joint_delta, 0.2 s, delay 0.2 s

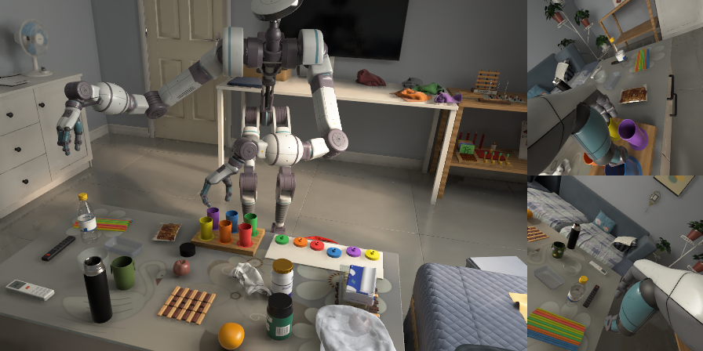R joints 19 51 47 89 60 -73 -16, 520 -852 354, 7 -1 -100, 96 -25 7, 27, tips 21 25 153, 22 90 154, 9 54 93. L joints 73 11 -69 94 38 -61 5, 608 -250 161, 1 -1 -100, -42 91 -1, 68, tips 21 -14 153, 30 -102 155, 6 -102 155. Torso joints 347. Camera 2145 -167 967, -91 7 -41, 6 100 3

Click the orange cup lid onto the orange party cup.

R500500500500500500500500t500500500i500500500m500499500 L478575545563460474584501t500500500i500500500m500500500
